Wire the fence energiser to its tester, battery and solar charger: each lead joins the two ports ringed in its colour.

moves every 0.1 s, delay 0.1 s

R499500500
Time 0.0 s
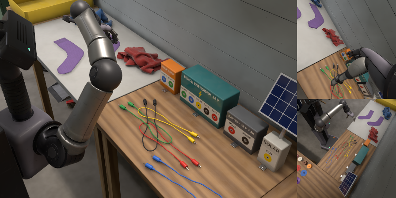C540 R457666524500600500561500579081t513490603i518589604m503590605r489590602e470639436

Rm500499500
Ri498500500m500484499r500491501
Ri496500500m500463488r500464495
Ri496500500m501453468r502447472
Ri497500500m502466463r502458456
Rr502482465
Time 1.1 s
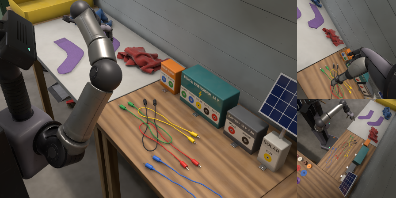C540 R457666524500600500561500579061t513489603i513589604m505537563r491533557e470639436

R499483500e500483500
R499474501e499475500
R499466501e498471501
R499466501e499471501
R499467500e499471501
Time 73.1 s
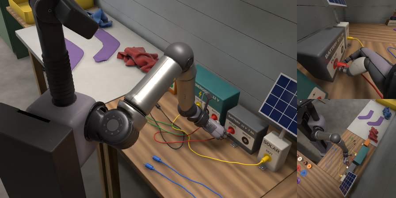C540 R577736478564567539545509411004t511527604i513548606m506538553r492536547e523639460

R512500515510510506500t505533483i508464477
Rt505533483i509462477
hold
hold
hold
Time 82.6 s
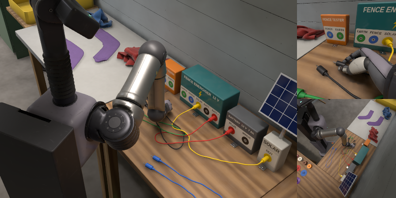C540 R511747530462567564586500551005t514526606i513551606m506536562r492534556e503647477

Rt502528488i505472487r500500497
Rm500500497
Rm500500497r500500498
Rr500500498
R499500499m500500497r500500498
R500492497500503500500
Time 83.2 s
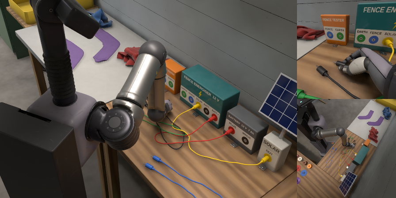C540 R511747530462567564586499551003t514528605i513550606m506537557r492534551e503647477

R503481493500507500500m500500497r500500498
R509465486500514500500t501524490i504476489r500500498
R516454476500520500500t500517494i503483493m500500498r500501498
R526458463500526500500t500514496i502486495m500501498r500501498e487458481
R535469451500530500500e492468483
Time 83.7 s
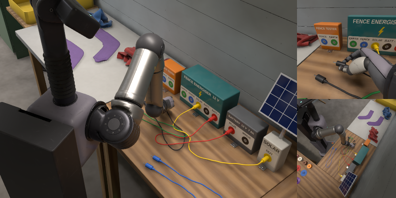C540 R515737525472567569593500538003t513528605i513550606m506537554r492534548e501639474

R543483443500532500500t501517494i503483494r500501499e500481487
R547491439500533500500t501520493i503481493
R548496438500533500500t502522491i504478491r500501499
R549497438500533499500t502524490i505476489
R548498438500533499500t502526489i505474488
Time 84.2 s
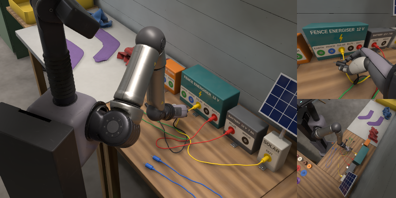C540 R533731504503567574600500496004t514528605i513550606m506538552r492536547e501631468

R548498438500532499500t502527488i505473487
R548498438500532500500e520500489
R548498439500532500500t502524490i504476489e520500488
R548498439500532500500t502521492i504478491e519500487
R548498440500533500500t502523490i504476489
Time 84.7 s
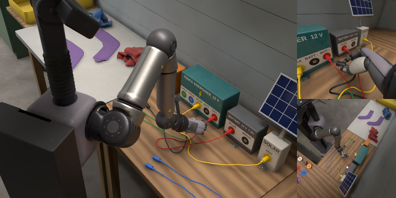C540 R554730480534567566589500454003t514528605i514550606m506538552r492536546e509630464

R549498440500533499500t502526489i505474488
R549500443500532499500t502524490i505476489
R548509461500528500500t502522492i504478491
R545518481500523500500t502519493i504480492
R538519500500516500500t501514496i503485495
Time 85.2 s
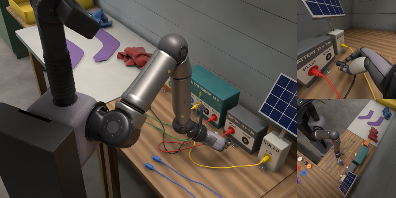C540 R574731459558566547563500422004t514528605i513550606m506538552r492536546e518631459

R529515509
R517508509t500515495
R508503505
hold
hold
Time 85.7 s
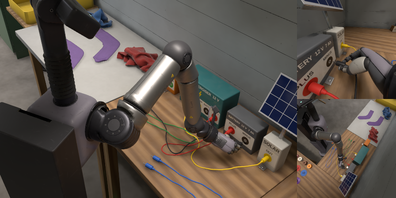C540 R583736461563566541554500416004t514527605i514550607m506538552r492536546e521638461

hold
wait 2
R502499502500497500500
R504500503500495500500
R505500504500495500500
R505500505
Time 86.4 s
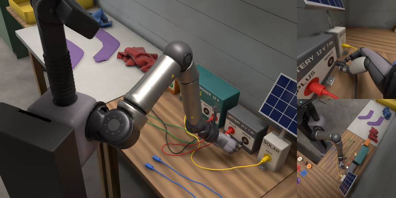C540 R584737461561566543557500418004t514527605i515550607m506538552r492536546e522639461

R505499504
R504499503
R502499502
hold
hold
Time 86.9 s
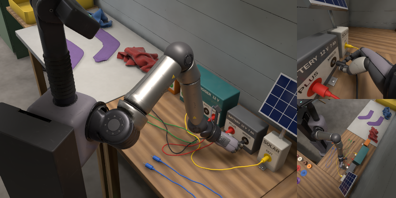C540 R586737462561567544558500419004t514527605i514550607m506538552r492536546e523639461

R500499501t502518494i501483493
Rt503520493i502481492
Rt503518494i503483494
Rt502520493i503481493
Rt503522491i503479491
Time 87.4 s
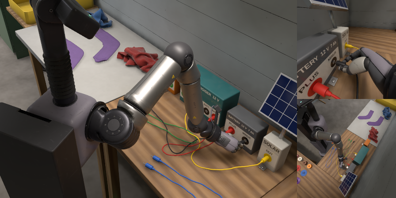C540 R586737463560567544558500419004t515527605i514550606m506538552r492536546e522639461

Rt503525490i505477490
Rt503527489i505475488
Rt503531485i506470484
R502499502t505536481i508466480
R503499504t505537480i508466479
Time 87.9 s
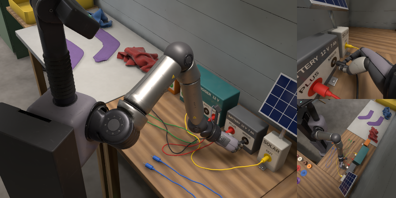C540 R586737463560567544558500419003t514528605i513549606m506538552r492536546e523639461

R505499507503503501500
R508499510507507504500
R512499515513514508500
R515499519517518511500
R515499519515515510500
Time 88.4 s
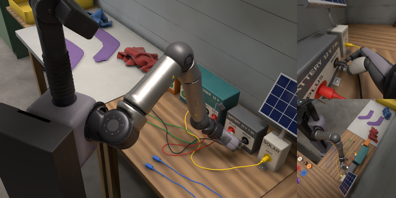C540 R588736464561566543551509414003t512529605i513550606m506538552r492536546e523639460

hold
Rt508533482i508463478
R508501511502501501500
hold
hold
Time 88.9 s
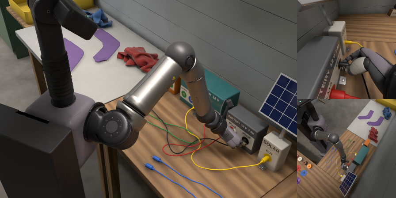C540 R590736466561567543539522411000t505533603i513553607m506538552r492536547e524637457

R506502510
hold
R506502509t512530484
R505502507499497498500t510519492i505472487m500500502r500499502
R504502504497495497500t508495501i501496497m500499504r500499504
R502502501495493496500t508479502i500513499m500499508r500497506
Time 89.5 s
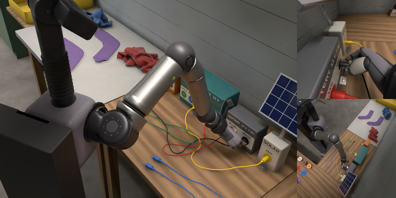C540 R590736467561567543540521411000t505533602i513554607m506537553r492535548e524637457

R500500497495493496500t508476502i500516499m500499505r500498506e497502505
R492490492496494496500t506476501i500516499r500500507
R485479490497495497500t507480500i500506500m499500503r500501506
R471468494498492497500t506486499r500501503
R457464502499486498500t500499500r500500499
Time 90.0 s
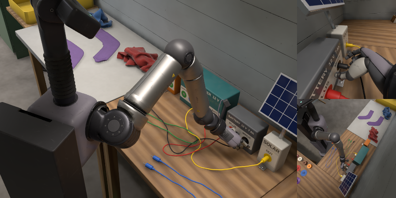C540 R588733465560566544548514413036t515505604i513570605m505536561r492534557e522635458

R444472518499477497500t498506501i500499500
R437483532499470497500t497507501
R433494543498464497500
R433498549499462497500t499502500
R432500551499461497500
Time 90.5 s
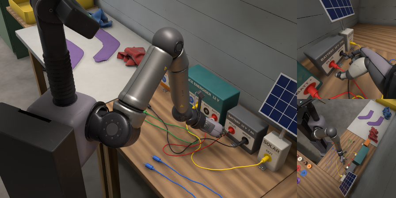C540 R566725474545565561575510434031t513509605i513569606m505536562r492534556e514624455

R432500551499461496500
R431500551499461496500
R431500551499461496500e479502516
R432500551499461497500e478502515
R432500552499461497500
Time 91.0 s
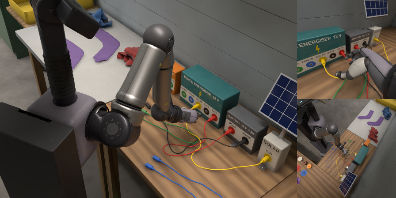C540 R539725495512565575598505480031t513510605i513569606m505536562r492534556e507624459

R432500552499461497500
R433503552499462496500
R438514547499468497500
R446525541499475498500e484526527
R459531530499484499500
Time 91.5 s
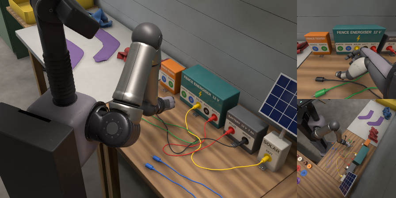C540 R513727514479567571596500528031t513510605i513569606m505536562r492534556e499626465

R472529520
R484521511
hold
hold
hold
